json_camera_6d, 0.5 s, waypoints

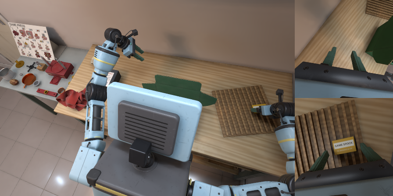R 637 60 976, 11 3 99, 99 -12 -11, 97. L -34 -248 1033, 67 33 67, 4 88 -47, 46. Base. Camera 1034, -15 -46 -87
{"right": {"position": [0.637, 0.060, 0.976], "rotation": [-0.118, -0.992, 0.048, 0.986, -0.123, -0.109], "gripper": 0.097}, "left": {"position": [-0.034, -0.248, 1.033], "rotation": [0.741, -0.341, -0.578, 0.038, 0.881, -0.471], "gripper": 0.046}, "base": [0.000, 0.000, 0.000]}

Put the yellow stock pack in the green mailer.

{"right": {"position": [0.639, 0.061, 1.003], "rotation": [-0.119, -0.992, 0.047, 0.986, -0.123, -0.110], "gripper": 0.097}, "left": {"position": [-0.034, -0.248, 1.033], "rotation": [0.741, -0.341, -0.579, 0.038, 0.881, -0.471], "gripper": 0.046}, "base": [0.000, 0.000, 0.000]}
